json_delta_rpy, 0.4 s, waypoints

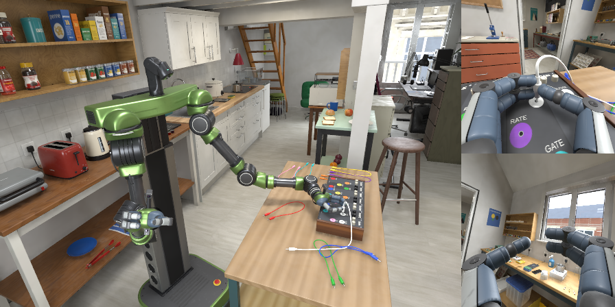R 502 -470 450, 69 -52 51, -68 -70 22, 21, tips 0 -19 129, 12 18 131, -12 18 131. L 777 393 96, 99 -12 -9, -12 -99 -5, 2, tips 0 8 125, 12 -10 130, -12 -11 130. Base. Camera 1047 -788 877, -57 72 -39, 79 61 -5

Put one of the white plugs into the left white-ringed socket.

{"right": {"position": {"x": 0.4, "y": -0.2, "z": -0.2}, "rotation": {"roll": -0.3, "pitch": 0.2, "yaw": -0.1}, "thumb": {"thumb_x": 0.0, "thumb_y": -0.8, "thumb_z": 0.1}, "index": {"index_x": 0.0, "index_y": 0.7, "index_z": 0.3}, "middle": {"middle_x": 0.0, "middle_y": 0.7, "middle_z": 0.3}}, "left": {"position": {"x": 1.8, "y": 0.2, "z": -7.7}, "grip": 0.00, "thumb": {"thumb_x": 0.0, "thumb_y": -17.7, "thumb_z": -14.5}, "index": {"index_x": 0.0, "index_y": 17.1, "index_z": -11.2}, "middle": {"middle_x": 0.0, "middle_y": 17.7, "middle_z": -11.4}}, "base": {"forward": -0.3, "left": 0.2, "turn_left": 0.0}}
